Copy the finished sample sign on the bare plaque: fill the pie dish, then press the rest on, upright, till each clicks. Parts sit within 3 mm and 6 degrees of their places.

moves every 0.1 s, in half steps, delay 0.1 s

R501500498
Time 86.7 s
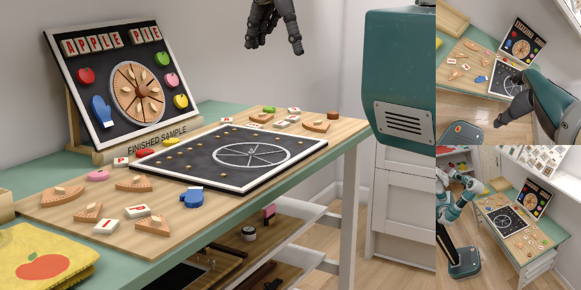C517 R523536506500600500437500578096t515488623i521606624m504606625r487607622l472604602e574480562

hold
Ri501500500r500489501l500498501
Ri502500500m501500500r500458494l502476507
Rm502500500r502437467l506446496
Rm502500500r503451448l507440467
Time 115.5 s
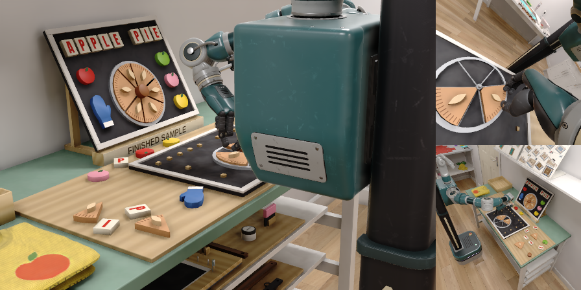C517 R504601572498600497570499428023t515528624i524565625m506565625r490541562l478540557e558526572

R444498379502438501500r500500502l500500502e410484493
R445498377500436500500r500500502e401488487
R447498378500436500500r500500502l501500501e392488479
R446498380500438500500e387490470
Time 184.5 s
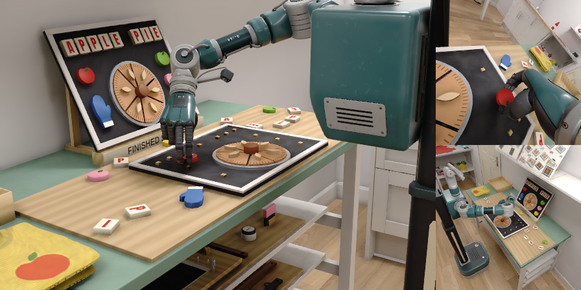C517 R479605566501600495491495401040t515517624i524572625m506573625r490542556l478541552e553532614

hold
R501500498
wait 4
R502506496502498501500
R502512494
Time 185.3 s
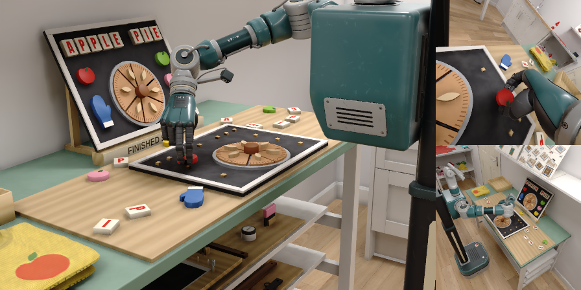C517 R479606566501600495491496401040t515517624i524572625m506573625r490542556l478541552e552533614

R502512494503498499500
R502506496
R501504498
R501508498
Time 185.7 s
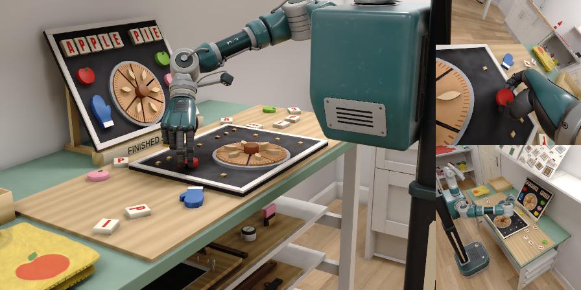C517 R480608565501600497492497400040t515517624i524572625m506573625r490542556l478541552e552533613

R501510498
R501510498
R501506498
hold
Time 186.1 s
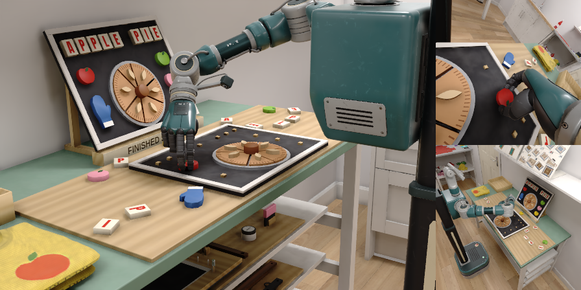C517 R480610565501600497492497400040t515517624i524572625m506573625r490542556l478541552e551534613

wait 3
Rt500511498i499495499m500494498
R501500498502500501500t500499500i500499500m500499500
Ri500501500m500501500
R502498501t500499500i500502500m500502500
Rt500499500i500502500m500502500
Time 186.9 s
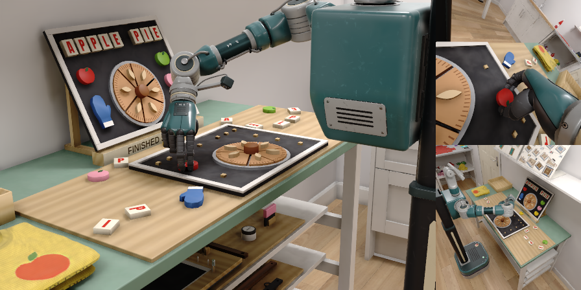C517 R480610565501600497492498400044t515515625i524574625m506575625r490542556l478541552e552534613

R500494500t500498500i500502500m500502500
R501486498t500495500i500508500m500507500r500498502l500499502
R500480500t500496500m500507500r500499506l501497503
R501478509506500500500t500498500i500504500m500504500r500499506l501499505
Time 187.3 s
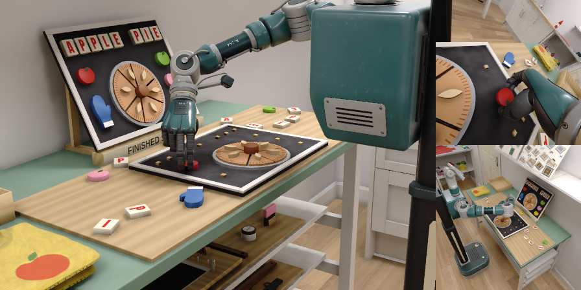C517 R480609566501600497492498400050t515513624i524578625m506579626r490541557l478541552e552533614

R502480520512500498500r500500503
R505488530516500498500m500499500r500500502l500500502
R505498535518500499500r500500502l500500502
R503508523
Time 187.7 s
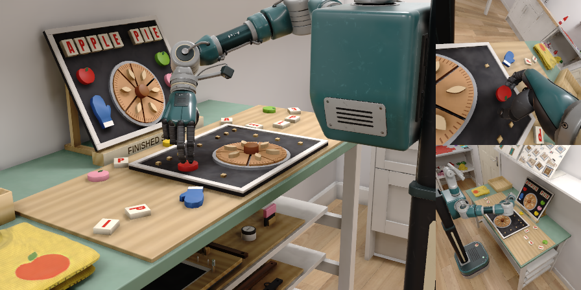C517 R480605571501600506492506400056t515511624i524582625m506583626r490540563l479539557e553529614

R501514507504500500500r500500502l500500502
R501524498r500500502
R499528497
R500530500503500499500i499501500
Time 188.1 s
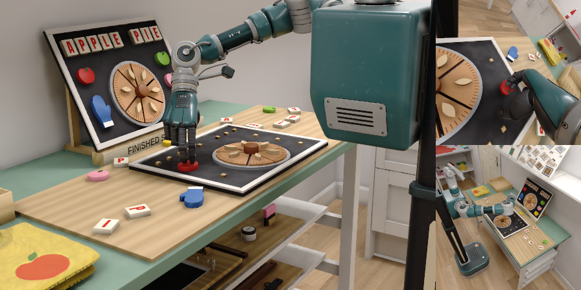C517 R480607574501600508492508401055t515511624i524581625m507581625r490540566l478539559e553530614

R499524502m500502501
R501506503i499503501
R501490498504500500500m499503501
R498486480496500500500i499503501m499503501
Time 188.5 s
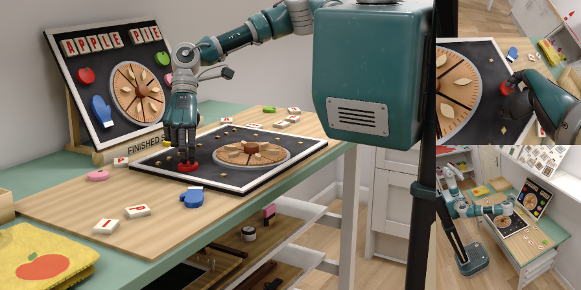C517 R480607574502600508492508401056t515511624i524582625m507582625r490540566l478539559e553530614

R498488458487500501500i500501500m500501500
R501502457484500502500i500499500
R500516470488500502500m500499500
R500526485m500499500
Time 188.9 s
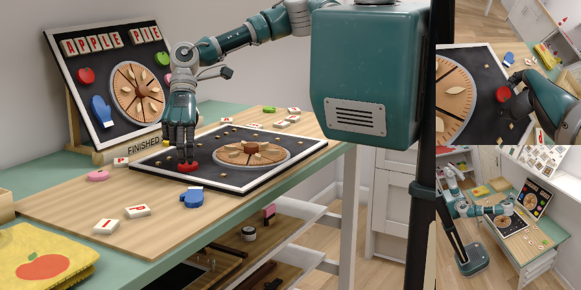C517 R480606567501600499492499400057t515511624i523583626m506583625r490540566l478539559e552533614

R499528493
R502518496
hold
hold
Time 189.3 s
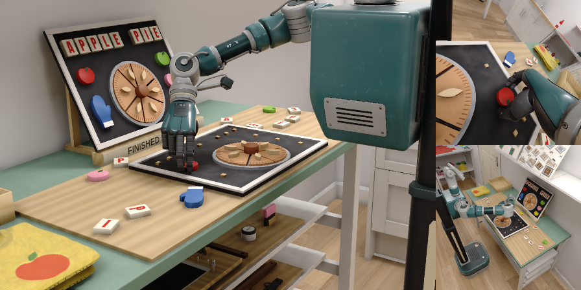C517 R480610566501600498492498400057t515511624i523583626m506583625r490540566l478539559e551534613

R501504498
Rt500503500i500498500m500497500
R501500498t500505500i500496500m500495500
R501498498i500496500m500495500
Rt500505500i500495500m500495500
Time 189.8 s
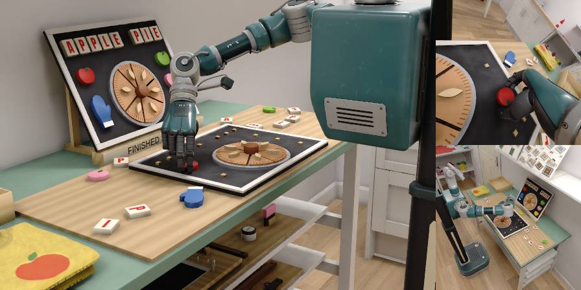C517 R480610566501600498492499400052t515513624i523580626m506579626r490540566l478539559e551534613

Rt500504500i500495500m500495500
Rt500504500i500494500m500500499
Rt500504500i500494500
Rt500499500i500498500m500499500
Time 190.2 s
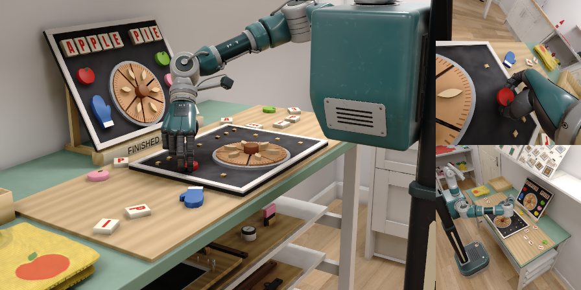C517 R480610566501600498492498400044t515517625i524575626m506577625r490540566l478539559e551535613

Rt501510498i500493498m500493499r500500499l500500499
R501498498t502521495i499488497m500488497r500500497l501500497
R501496498t502528492i498484496m500485495
R501492498t502527493m500486496r500500497l501501497
R501490498t502527493i498483496m500485496r500500497
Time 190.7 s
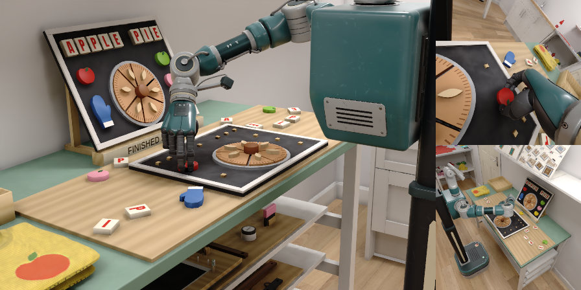C517 R480610566501600498492498400040t515520624i524574625m506575625r490540563l479539556e552534613

Rr500500497l500500498
R501492498r500500497l500500498
hold
Rt503528492i498484496r500501497l500501498
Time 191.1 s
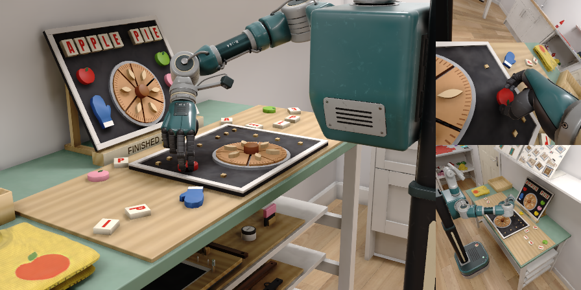C517 R480610566501600498492498400040t514519624i524573625m506575625r490540559l479540554e552534613

Rt502521495i498488498m499488497
R501494498t501507499i499496499m500496499r500500501l500499500
R501498498t500499500i500501500m501500500l500499501
Rt500499500i500501500m501501500
Rt500498500i500501500m500501500
Rt500498500i500502500m500502500
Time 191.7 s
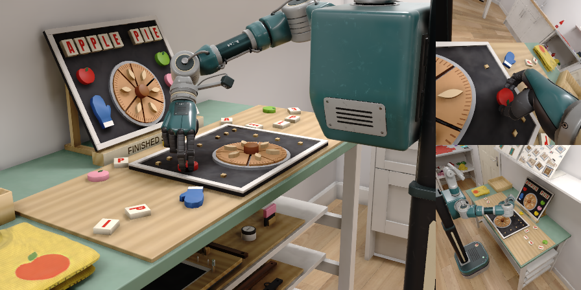C517 R480609566501600498492498400045t514517624i524576626m507577626r491540559l478540553e552534614

R501496498t500494500i500505500m500505500r500500501l500500501
R501478498i500505500m500505499r500500502l500500502
R499462493t501497500m500502499
R491464475500494500500r500500502l500500502
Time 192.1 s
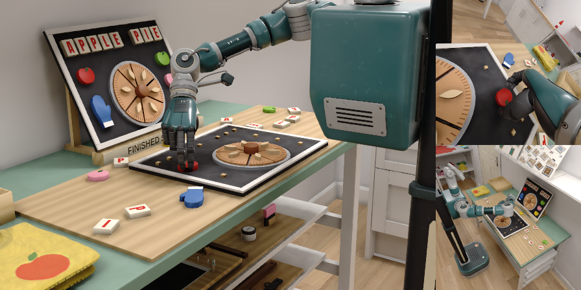C517 R480605566501600498492498400055t514512624i524581626m507582625r491540561l478540555e552532614

R482480449498486499500i499500500r500500502
R469492420500478500500l500500502
R459498396500472500500r500500502
R456498386500470500500l501500502
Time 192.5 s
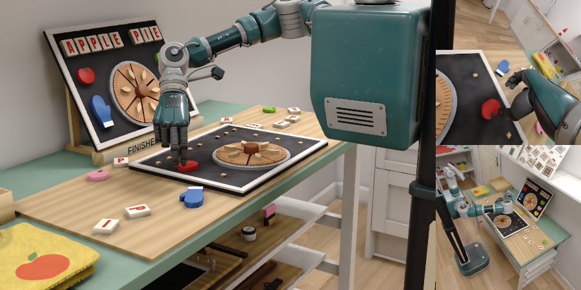C517 R474603551501600498507498400055t515512624i523581626m507582625r491540563l478540557e540532607

R456500386499470502500r499500502
R458500387499470502500r499500502
R456500386499468502500l500500501
R456500386500468500500r500500501
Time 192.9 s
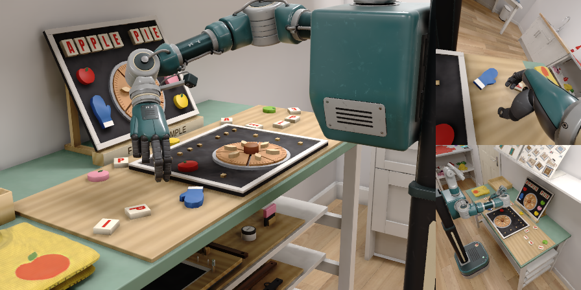C517 R465603528501600497528497404055t515512624i523581626m507582625r490540566l479539559e522535591

R459500392500470500500
R469504420499478502500e454538424
R481508451499488502500e474542452
R493508480e490534478
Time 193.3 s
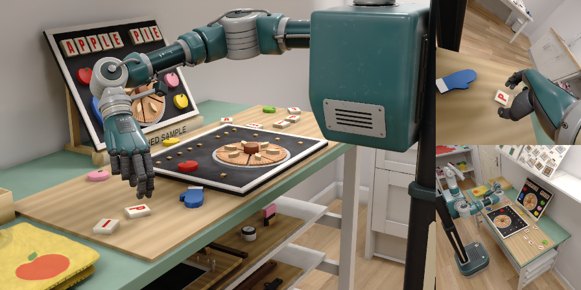C517 R458604511502600497544497410055t515512624i523581626m507582625r490540566l479539559e512541575

R499502491500498500500e498518490
R502502496e500520496
R501500498e501516498
Re504514502
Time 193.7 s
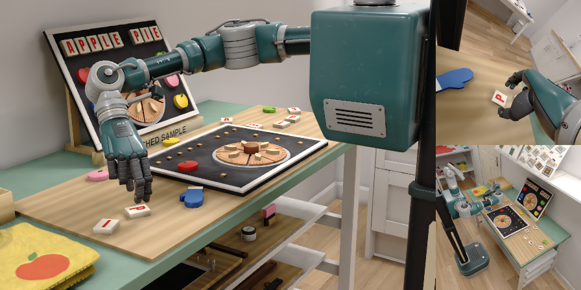C517 R458604510502600497544496410055t515512624i523581626m507582625r490540566l479539559e511545574

hold
hold
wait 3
R502502501
hold
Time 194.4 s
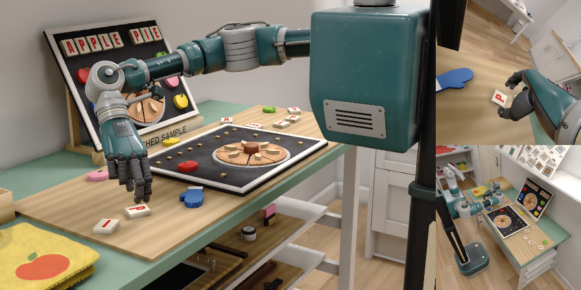C517 R458604510502600497544496410055t515512624i523581626m507582625r490540566l479539559e511546574

hold
hold
R503518497t500503500i500497500m500497500e503526497
R504534495502502501500i500499500m500499500e504542495
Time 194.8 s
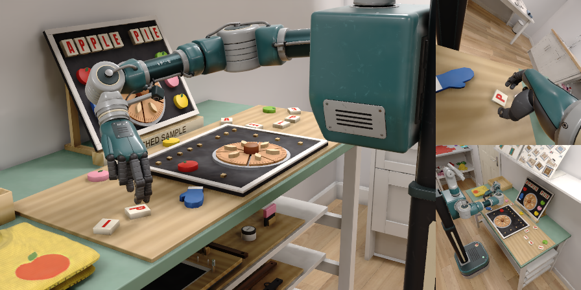C517 R458605510502600497544497410054t515512624i523581626m507582625r490540566l479539559e512547574

R504542495t500512499i500494499m500495499r500500498l500500499e503540493
R503534497t500501500i500499500m499500500r501500500l500499500
R503526497t500510499i500494499m500494499r500500499l501500499
R503518499t500497500i500501500m500499500r500500501l501500501
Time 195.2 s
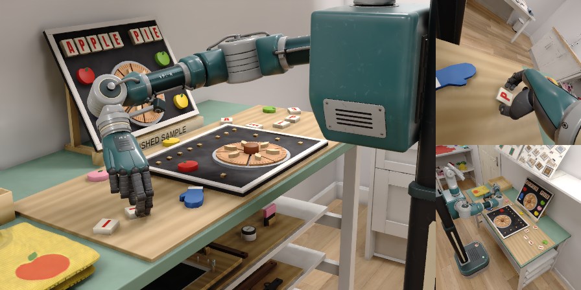C517 R458612510502600498544497410044t515519624i523577625m506578625r490540565l478539559e512553574

R501512498
Rt500496501m500502501l500500501
Rm500501501
R502512501t499496501
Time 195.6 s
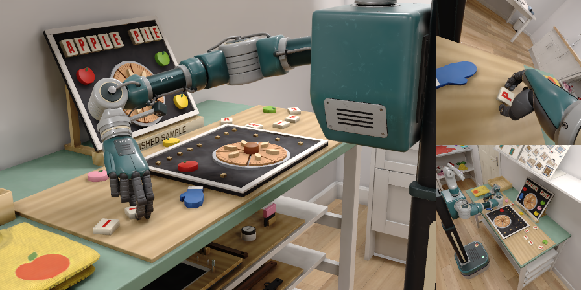C517 R458613509501600498544498410044t516518624i523577625m506578625r490540566l479539560e512553573

R502512501t499501501i500498500m500497500
R502506501t499504500i500496500m500495500
R503500503i500496500m500495500
R504498502t499504500i500496500m500495500
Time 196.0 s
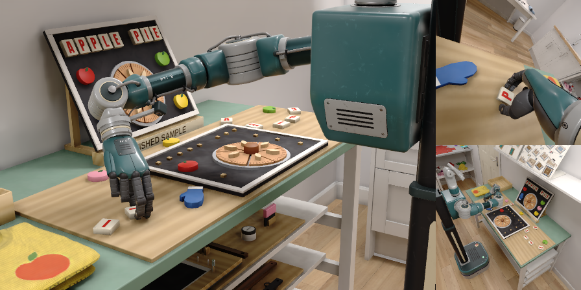C517 R458613510501600499544498410038t515520624i523574625m506573625r490540566l479539560e512553574

Ri500496500m500495500
Rt500504500i500496500m500495500
Rt500504500i500496500m500495500
Rt501500500i500496500m500500499
